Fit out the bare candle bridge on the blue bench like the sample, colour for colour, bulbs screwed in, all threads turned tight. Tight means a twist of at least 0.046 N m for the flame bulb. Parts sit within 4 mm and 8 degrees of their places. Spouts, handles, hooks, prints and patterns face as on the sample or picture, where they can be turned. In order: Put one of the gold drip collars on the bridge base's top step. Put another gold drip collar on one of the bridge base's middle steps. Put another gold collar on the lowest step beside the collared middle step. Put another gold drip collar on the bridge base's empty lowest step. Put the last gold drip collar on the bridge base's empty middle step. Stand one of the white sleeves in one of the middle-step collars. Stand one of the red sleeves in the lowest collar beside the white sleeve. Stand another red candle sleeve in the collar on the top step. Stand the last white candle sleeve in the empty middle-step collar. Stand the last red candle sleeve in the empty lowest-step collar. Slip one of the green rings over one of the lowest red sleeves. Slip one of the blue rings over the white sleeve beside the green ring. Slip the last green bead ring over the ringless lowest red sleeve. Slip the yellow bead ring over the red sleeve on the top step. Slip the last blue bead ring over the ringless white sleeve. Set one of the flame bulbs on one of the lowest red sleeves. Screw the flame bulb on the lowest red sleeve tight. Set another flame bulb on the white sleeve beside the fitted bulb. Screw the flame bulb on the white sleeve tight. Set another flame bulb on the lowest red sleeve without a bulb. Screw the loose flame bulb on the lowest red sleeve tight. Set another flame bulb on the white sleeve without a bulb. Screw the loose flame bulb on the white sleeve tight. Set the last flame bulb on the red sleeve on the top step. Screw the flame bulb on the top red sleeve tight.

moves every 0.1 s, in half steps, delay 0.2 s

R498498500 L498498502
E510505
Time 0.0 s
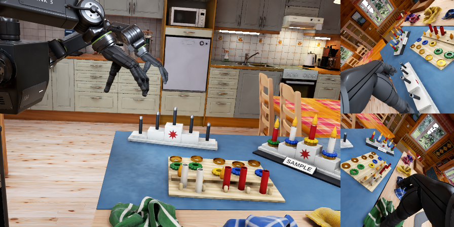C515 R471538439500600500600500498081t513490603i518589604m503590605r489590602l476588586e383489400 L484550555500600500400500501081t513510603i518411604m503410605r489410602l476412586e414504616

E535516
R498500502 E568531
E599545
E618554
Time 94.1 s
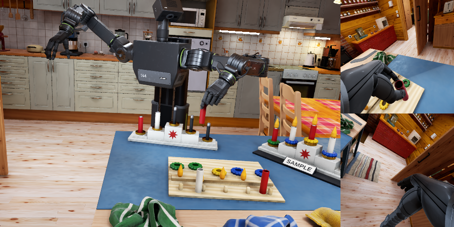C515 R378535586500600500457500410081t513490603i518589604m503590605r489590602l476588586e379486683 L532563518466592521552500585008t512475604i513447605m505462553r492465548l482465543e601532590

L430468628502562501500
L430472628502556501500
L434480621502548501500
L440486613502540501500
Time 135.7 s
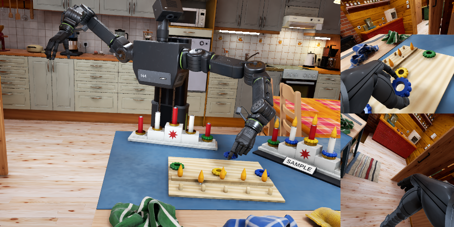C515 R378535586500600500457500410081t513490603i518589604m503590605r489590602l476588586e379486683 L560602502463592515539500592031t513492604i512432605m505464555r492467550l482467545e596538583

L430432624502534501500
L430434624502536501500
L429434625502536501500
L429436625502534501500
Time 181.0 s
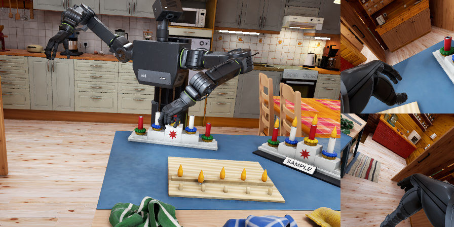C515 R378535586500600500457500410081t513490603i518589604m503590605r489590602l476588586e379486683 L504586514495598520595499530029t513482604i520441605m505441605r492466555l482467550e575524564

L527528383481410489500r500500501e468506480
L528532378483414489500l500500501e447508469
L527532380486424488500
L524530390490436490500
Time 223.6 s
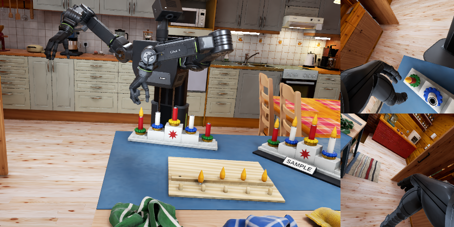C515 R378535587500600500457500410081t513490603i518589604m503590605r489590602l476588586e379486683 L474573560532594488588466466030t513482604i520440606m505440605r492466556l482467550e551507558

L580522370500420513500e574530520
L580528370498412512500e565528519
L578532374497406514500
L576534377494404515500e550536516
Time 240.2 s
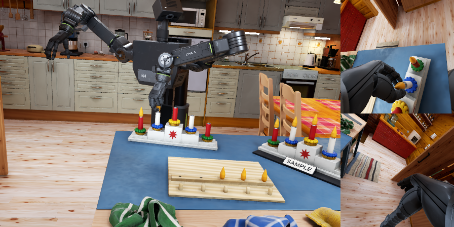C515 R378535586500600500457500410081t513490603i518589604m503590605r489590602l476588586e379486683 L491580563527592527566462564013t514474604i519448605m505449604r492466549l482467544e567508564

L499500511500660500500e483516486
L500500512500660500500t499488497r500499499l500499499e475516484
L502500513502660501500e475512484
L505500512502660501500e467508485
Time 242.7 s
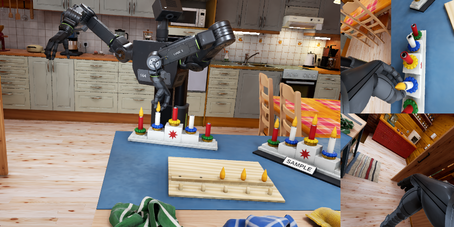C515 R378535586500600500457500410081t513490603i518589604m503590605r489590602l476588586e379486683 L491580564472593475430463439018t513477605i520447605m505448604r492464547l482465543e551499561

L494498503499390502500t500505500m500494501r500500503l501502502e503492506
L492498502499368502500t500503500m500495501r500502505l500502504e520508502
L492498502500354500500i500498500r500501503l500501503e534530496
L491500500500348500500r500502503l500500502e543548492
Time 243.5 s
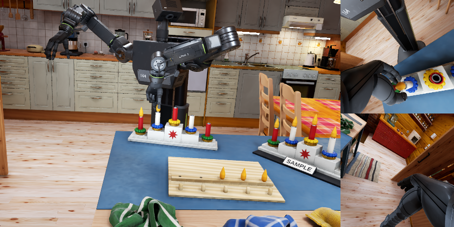C515 R378535586500600500457500410081t513490603i518589604m503590605r489590602l476588586e379486683 L490580563519592466543462418029t512482605i520440605m505440605r492467554l482467547e559506561

L497498494501342503500l501500503e538516509
L499498493499342502500
L500500491499342502500e526512507
L503498490499342502500e517506507
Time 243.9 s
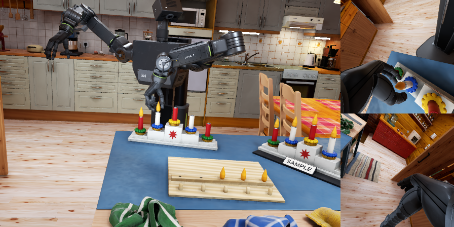C515 R378535586500600500457500410081t513490603i518589604m503590605r489590602l476588586e379486683 L490580563536592487587462469029t512482605i520440605m505440605r492467555l482467549e564508562

L505498491499342502500e511498506
L508498493499342502500e500486504
L509498496499342502500e490482501
L509500496499342502500e480480498
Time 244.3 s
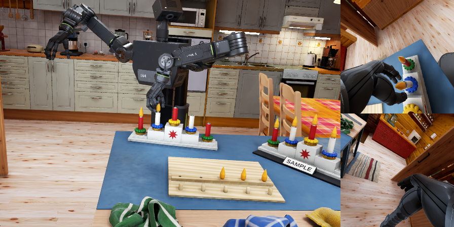C515 R378535586500600500457500410081t513490603i518589604m503590605r489590602l476588586e379486683 L491580562534592518581462545029t512482605i520440605m505440605r492467556l483467550e567509563

L510500499499342502500e469470499
L511500501499340502500e462466498
L511498504498340499500e455464496
L511498506498344499500e445454500
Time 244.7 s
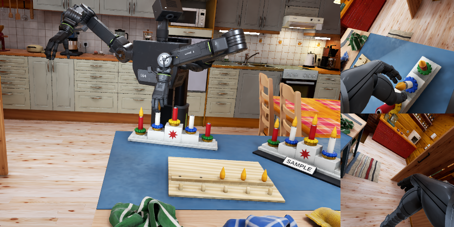C515 R378535586500600500457500410081t513490603i518589604m503590605r489590602l476588586e379486683 L491580563504592538511462592029t512482605i520440605m505440605r492467556l483467550e564504564

L509498505498362499500e447458501
L509498505498386499500e458466502
L505498503498424499500
hold
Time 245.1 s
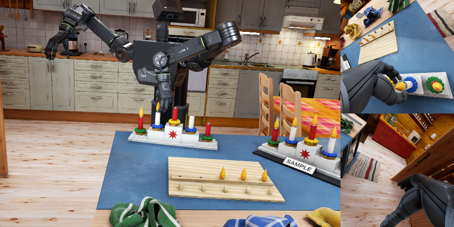C515 R378535586500600500457500410081t513490603i518589604m503590605r489590602l476588586e379486683 L492580563477593530444462574029t512482605i520440605m505440605r492467556l483467550e557498564

L504500502500482500500
hold
hold
L501498503
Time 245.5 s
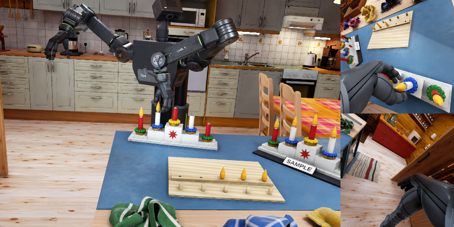C515 R378535586500600500457500410081t513490603i518589604m503590605r489590602l476588586e379486683 L492580563472593525432463563029t512482605i520440605m505440605r492467556l483467550e555497564

Lt500497500i500503500m500502500
L499498502500506500500t500491500i500509500m500508500
L500500500500512500500t500488500i500512500m500511500
L500500500500516500500t500497500i500502500m500501500
L502500501500520500500t501494498i499500499m500500499r500499498l500500498
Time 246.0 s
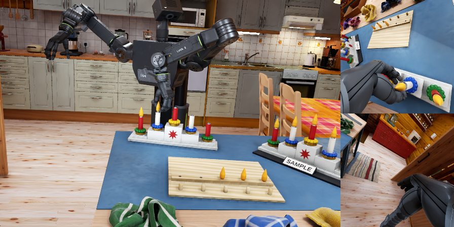C515 R378535586500600500457500410081t513490603i518589604m503590605r489590602l476588586e379486683 L492580563472593525432462563021t512478605i520445606m505444605r492467556l483467550e555497564

L502500501500522500500t501489496i499501498m500500498r500500497
L503500499500526500500t501488496i499504498m500503498
L501500498500544500500t501487496i500505499m500505499r500500498l500500498
L500498496500566500500r500500498
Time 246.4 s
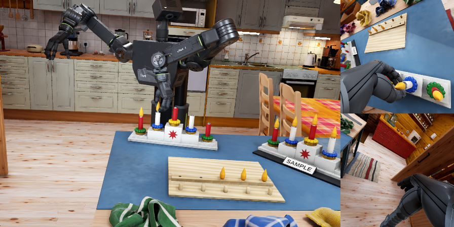C515 R378535586500600500457500410081t513490603i518589604m503590605r489590602l476588586e379486683 L492580563475593528439462570015t513475604i519447605m505447604r492466554l482467549e556497564

L498498495499600502500r500500498l500500498e531512506
L496500495499626502500i499505498r500500498l500500498
L493500496499646502500r500500498
L492500498500656500500m500502499r500500498l500499498e544542499
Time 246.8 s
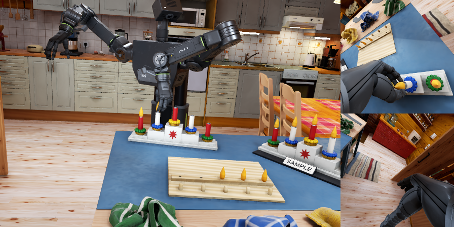C515 R378535586500600500457500410081t513490603i518589604m503590605r489590602l476588586e379486683 L491580563487593536469462587014t513474604i520448605m505449604r492466551l482467547e558499564

L491500500499660502500r500500498e543554496
L490500501499660502500l500499498e538560493
L491498504499660502500m500503499r499499498
L493498505499660502500
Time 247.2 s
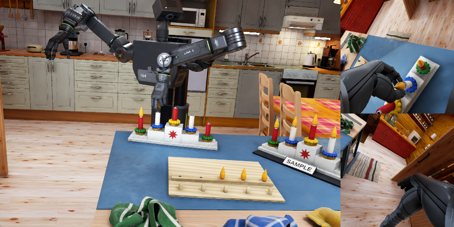C515 R378535586500600500457500410081t513490603i518589604m503590605r489590602l476588586e379486683 L491580563521592532551462577013t513474604i520448604m505449604r492466549l482466544e566506564

L493498508499660502500
L495498509499660502500e492520489
L497500510501660503500e484516487
L500500512502660501500e476514485
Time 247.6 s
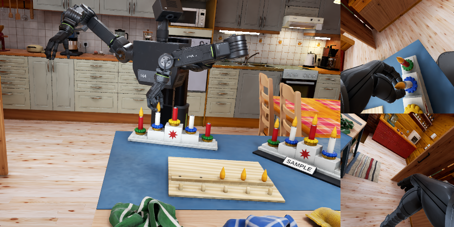C515 R378535586500600500457500410081t513490603i518589604m503590605r489590602l476588586e379486683 L491580563537592509590462521013t513474604i520448604m505449604r491466548l482466543e568511563

L502500513502660501500e472510485
L505500512502660501500e467506485
L505500512502660501500e466508484
L508498511500660500500e461490488
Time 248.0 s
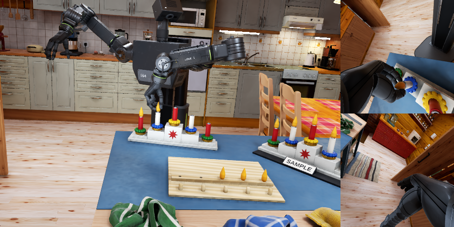C515 R378535586500600500457500410081t513490603i518589604m503590605r489590602l476588586e379486683 L490580563531592478575462446013t513474604i520447604m505449604r491466548l482466543e565513561

L509500509500660500500e455466494
L511498506500660500500e452444501
L511498504501660498500e449436506
L512498502501656498500e456440510
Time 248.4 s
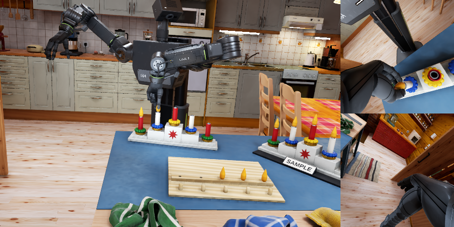C515 R378535586500600500457500410081t513490603i518589604m503590605r489590602l476588586e379486683 L490580564503593462509462408013t513474604i520448604m505449604r491466548l482466543e560512559

L512498500501638498500e461444513
L510498499500612500500i499505499m500504498r500499499l500499499e473458512
L509498500500574500500
Lt500491497i499504499m500503498
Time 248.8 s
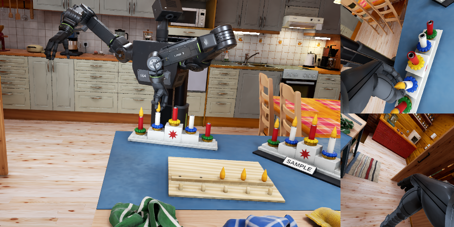C515 R378536586500600500457500410081t513490603i518589604m503590605r489590602l476588586e379486683 L491580564476593472440462430013t513474604i520448604m505449604r491466548l482466543e553503560

Lt500493498i500503499m500502498r500499500
Lt500491498
Lt501489497i500503499
Lt501487497i499504500m500503499
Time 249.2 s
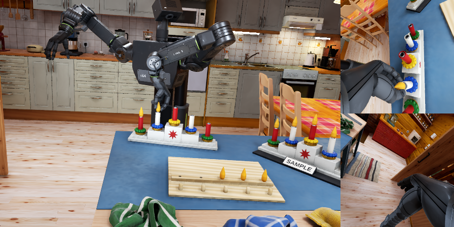C515 R378535586500600500457500410081t513490603i518589604m503590605r489590602l476588586e379486683 L491580564469593478424463446014t513475604i520448604m505449603r492465547l482465543e551500561

Lt501490497i499503499m500502499
L504500502500494500500t500497500i500501500m500501500
L503500504500486500500t500501500i500499499m500499500
L501500503500474500500t500502500i500498500m500498500
L500498504500462500500t500502499i500497500m500497500
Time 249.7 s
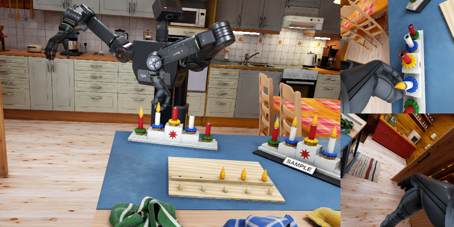C515 R378535586500600500457500410081t513490603i518589604m503590605r489590602l476588586e379486683 L491580564470593478425463446014t513476605i520448605m505449603r492464547l482465543e551500561

L498498504500442500500t500502499i500497500m500497500
L495498504500420500500t500504499i500496500m500496500e501494503
L494500503497392501500t500503500
L492500502498368499500i500497500m500497501r500500501l500501503e515506501
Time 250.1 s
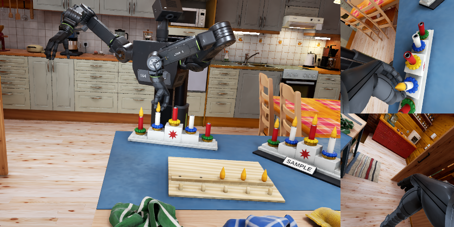C515 R378535586500600500457500410081t513490603i518589604m503590605r489590602l476588586e379486683 L491580564476593472438463430020t512478604i520445604m505446603r492464547l482465543e552500561

L490500501500354500500i500497501m500497502r500502505e532530495
L491498500502346501500m500497502r500501504l501502505e544542494
L493498496501344503500m500497501l500501502e550548496
L494498494500342500500r500500502l501502503e547534501
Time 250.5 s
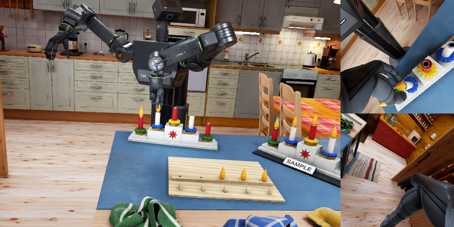C515 R378535586500600500457500410081t513490603i518589604m503590605r489590602l476588586e379486683 L490580564503593462506462408028t512481604i520441605m505442605r492466551l482466546e555502561

L494500494500342500500e544530503
L496500495500342500500r500500502l501501502e539520508
L497500494501342503500r500500502e538520509
L499498493501342503500l500500501
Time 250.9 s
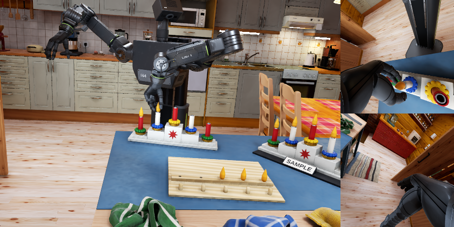C515 R378535586500600500457500410081t513490603i518589604m503590605r489590602l476588586e379486683 L490580563528592474567462436029t512481604i520440605m505440605r492466552l482468548e561506561

L502498492501342503500r500500502e527514508
L505498491499342502500
L505498491499342502500l500499501
L507498492499342502500
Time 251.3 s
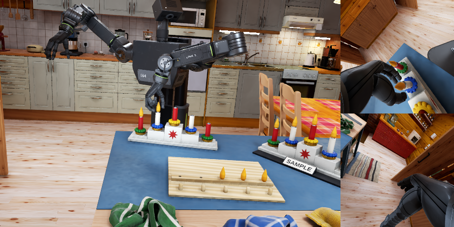C515 R378535586500600500457500410081t513490603i518589604m503590605r489590602l476588586e379486683 L491580563538592503592462507029t512481604i520440605m505440605r492466555l482468549e566509563

L507498495499342502500e488484500
L509498496499342502500e478478499
L510498499499342502500e466466500
L511500501498340499500e462466495
